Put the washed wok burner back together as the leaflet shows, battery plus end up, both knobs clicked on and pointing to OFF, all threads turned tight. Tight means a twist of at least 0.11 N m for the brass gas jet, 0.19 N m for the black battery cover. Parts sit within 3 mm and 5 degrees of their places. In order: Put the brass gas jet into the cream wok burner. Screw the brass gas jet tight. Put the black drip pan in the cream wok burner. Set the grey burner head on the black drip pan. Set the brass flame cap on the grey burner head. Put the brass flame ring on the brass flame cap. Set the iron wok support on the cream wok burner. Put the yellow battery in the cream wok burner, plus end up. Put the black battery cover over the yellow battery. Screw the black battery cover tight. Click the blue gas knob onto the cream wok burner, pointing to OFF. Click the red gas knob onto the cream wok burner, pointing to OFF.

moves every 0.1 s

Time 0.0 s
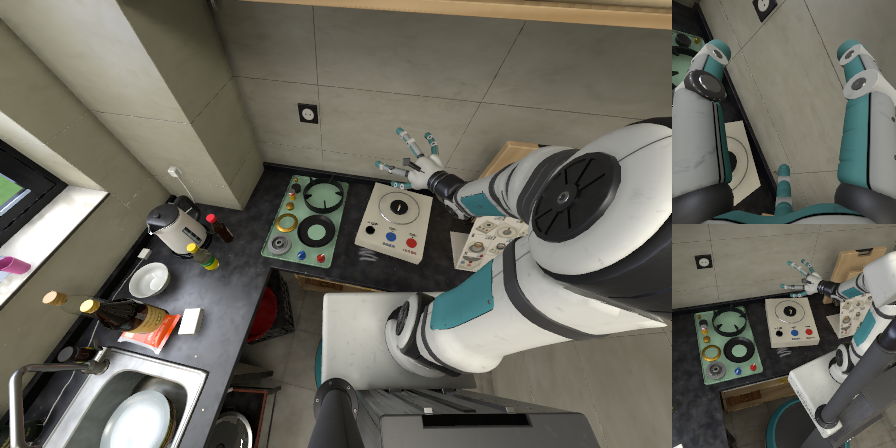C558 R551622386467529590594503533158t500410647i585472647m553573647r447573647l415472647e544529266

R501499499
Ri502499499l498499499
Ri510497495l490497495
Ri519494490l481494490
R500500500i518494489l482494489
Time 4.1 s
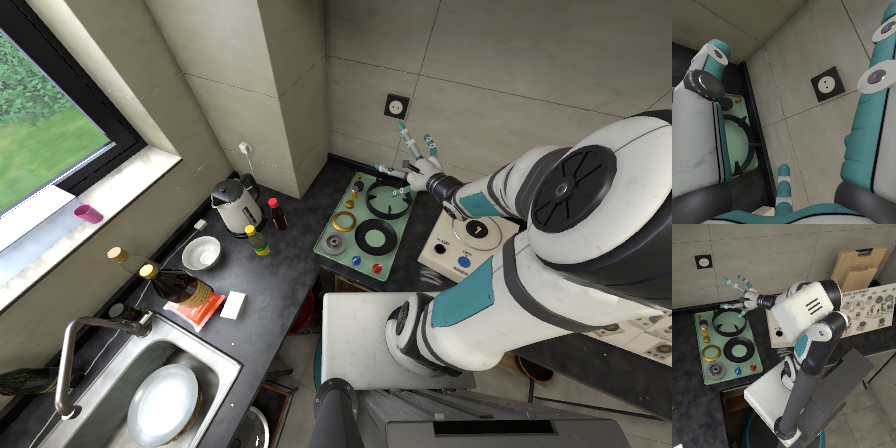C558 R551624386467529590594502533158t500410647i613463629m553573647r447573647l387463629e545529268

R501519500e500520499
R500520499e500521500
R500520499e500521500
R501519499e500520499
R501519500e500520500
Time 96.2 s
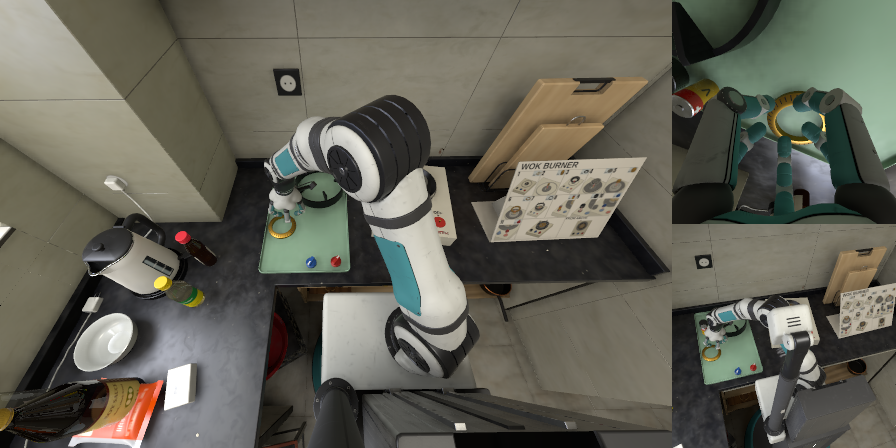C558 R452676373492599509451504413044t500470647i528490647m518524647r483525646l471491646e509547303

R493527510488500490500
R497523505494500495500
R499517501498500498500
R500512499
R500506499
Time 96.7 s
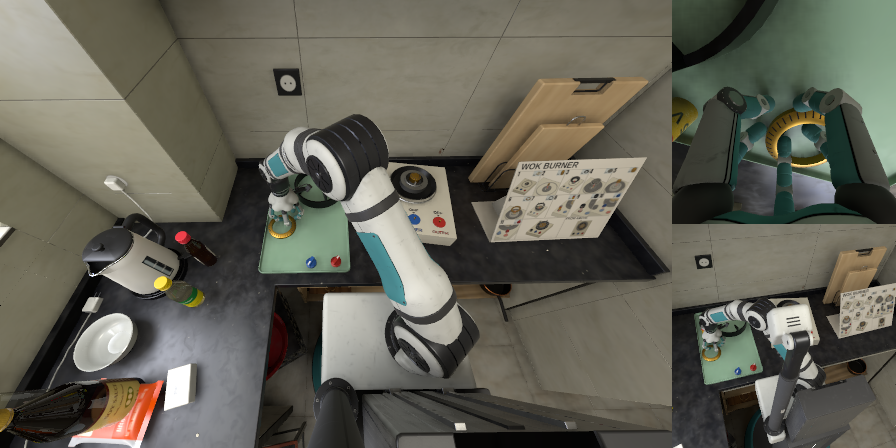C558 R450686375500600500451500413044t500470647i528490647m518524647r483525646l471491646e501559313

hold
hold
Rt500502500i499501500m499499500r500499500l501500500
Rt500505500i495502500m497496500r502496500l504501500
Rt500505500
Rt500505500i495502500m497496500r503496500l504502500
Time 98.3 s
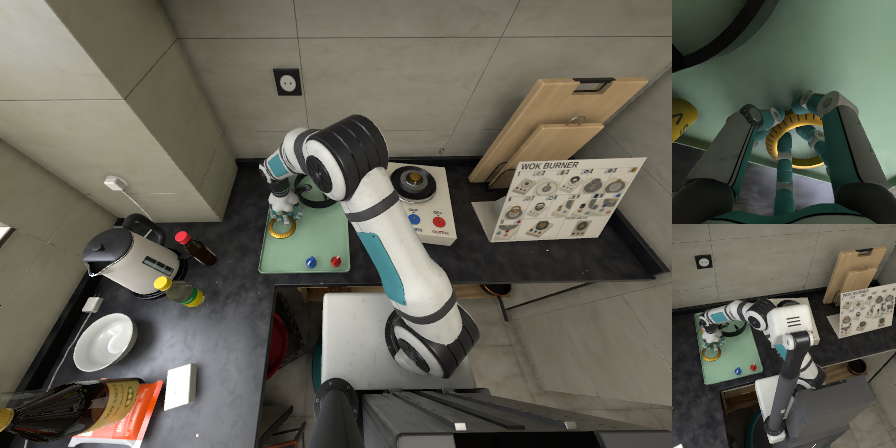C558 R450686375500600500451500413023t500488648i525492647m513519647r487520647l476492647e501559313

Rt500512492i482506491m489484490r511483490l518506491
R501499499t500516490i479507489m488482488r513480487l520507489
R501498499i486507492m492483489r507483489l514508492
R501492499i493508496m494482489r505482490l509510494
R502483499t500509494i495509496m494481489r505481489
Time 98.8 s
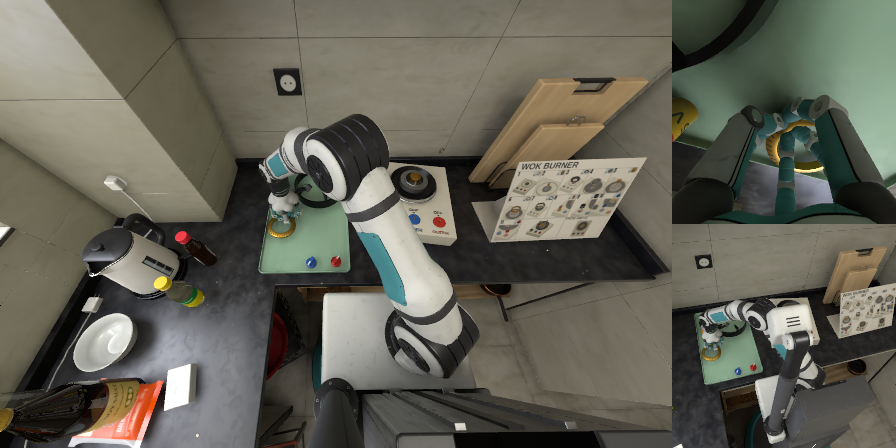C558 R450686374500600500451500413010t500495642i513492642m507516645r494516644l487492643e501558313

R504468502502501502500t500507496i495510496m493480488r504480489l508511493
R509456506504502504500i495511496m494480488l508512493
R520452513509504507500
R532454520514507510500i496512495m494479487r503479488l508514492
R543460524518509512500t500506496i496513495l507515493
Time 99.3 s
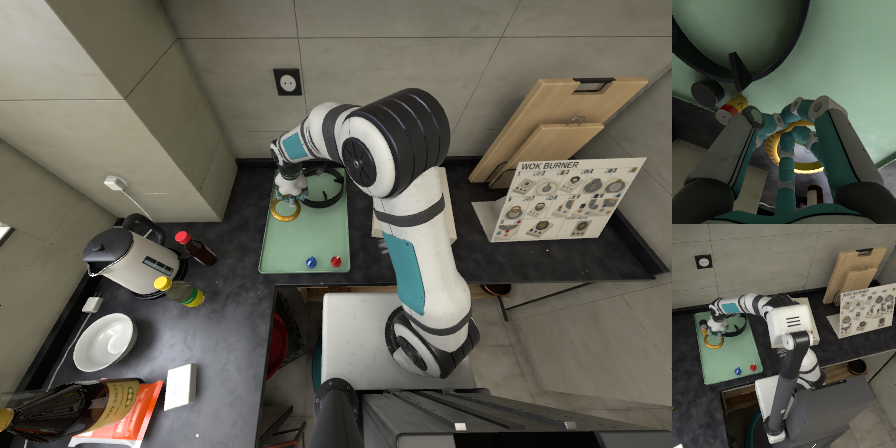C558 R460663382488598518444508418010t500495643i513492642m507516645r494516644l487492643e514545303

R550466525520510513500i497514495m495478487r502479488
R553470522519510511500r501478489l507516493
R555471519517511509500
R556473517515511507500i498516495m497478487r500477488l506517492
R558475516512511505500
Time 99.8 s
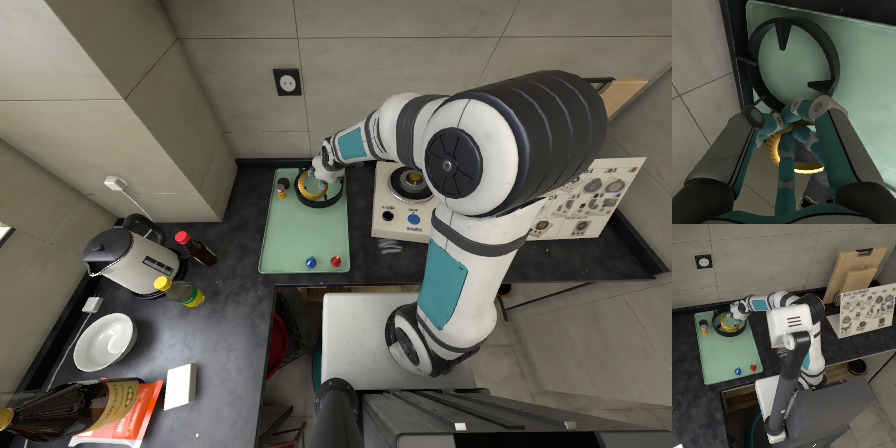C558 R489647394479583551426521436010t500495642i513492642m507516645r494516644l487492643e532534288

R559479516507512502500i498517495r499476487l506518492
R560483517503513500500
R562489517499513499500t500505497m498477487l505520492
R562492518495513498500
R563497518492513497500
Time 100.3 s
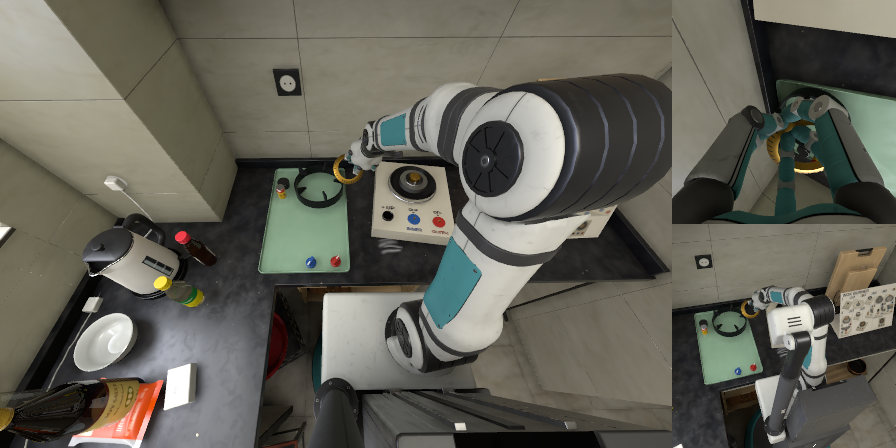C558 R522641404493583555414522454010t500495642i513492642m508516645r494516644l487493643e539532285

R563500517489513497500
R564503514487513497500
R564504511486513497500m499476486
R564506507484513498500
R564507503483514499500
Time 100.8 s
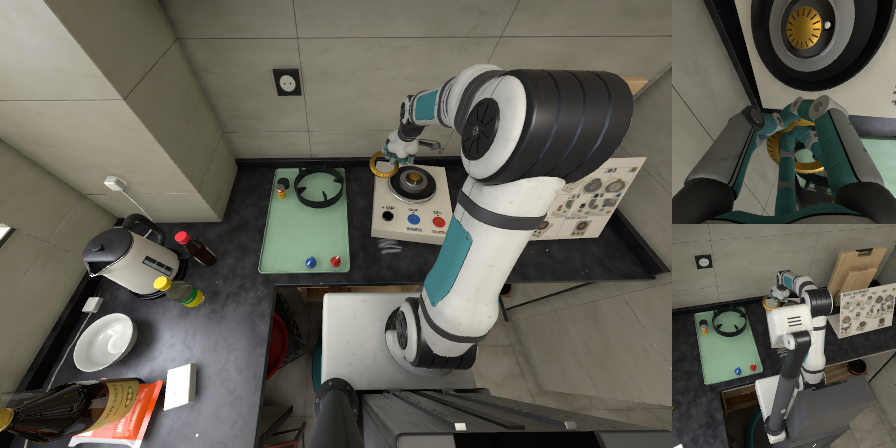C558 R553643409506594535406517469010t500495642i513492642m508516645r494516644l487493643e545536297

R565508499482514500500
R563509496482513500500
R555510493484511501500
R544512491487509501500
R526516493492506501500
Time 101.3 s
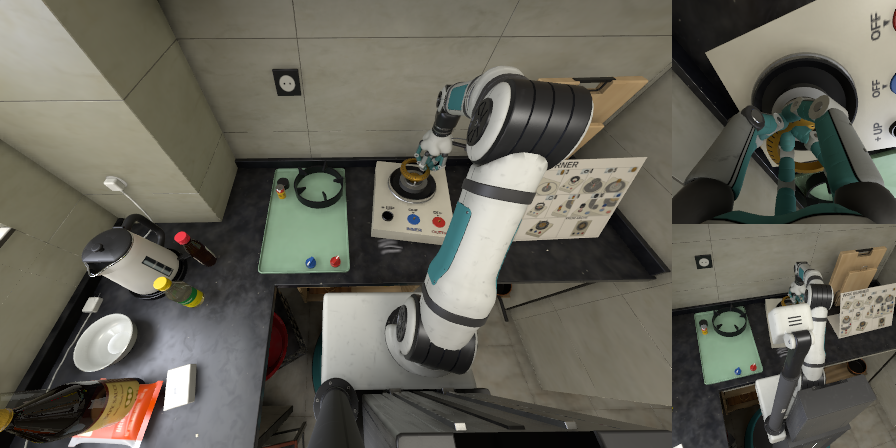C558 R585650405509600503401509487010t500495643i513492642m508516645r494516644l487493643e555546312

R510519497496503500500t500504498m499475486
R501512499
hold
R500498499
hold
R500499499
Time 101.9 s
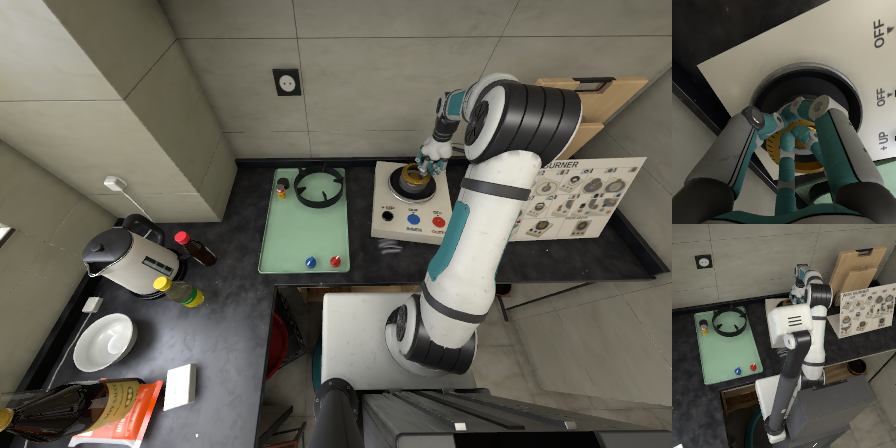C558 R586655405509600501401509489010t500495643i513492642m508516645r494516644l487493643e557548316

R500501499
R500502499501500500500
R500503499
R500503499
R500504499
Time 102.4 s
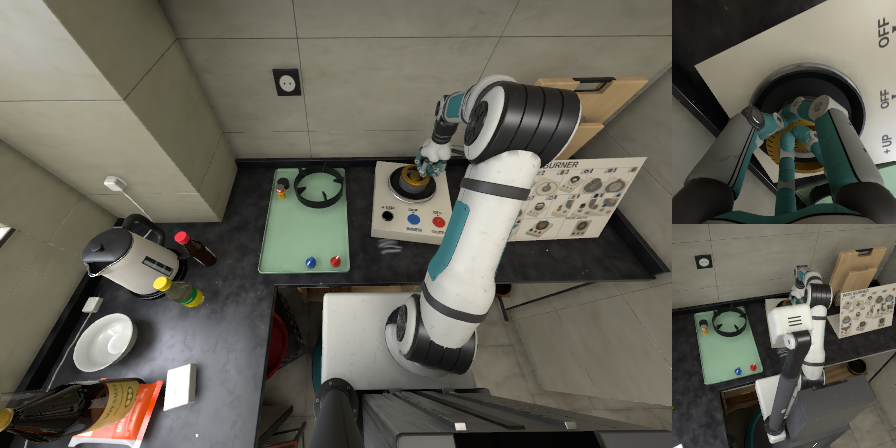C558 R586657405509600502401510489010t500495643i513492642m508516645r494516644l487493643e557549316

R500504499
R500504499
R500505499
R500505499
R500504500t500503498
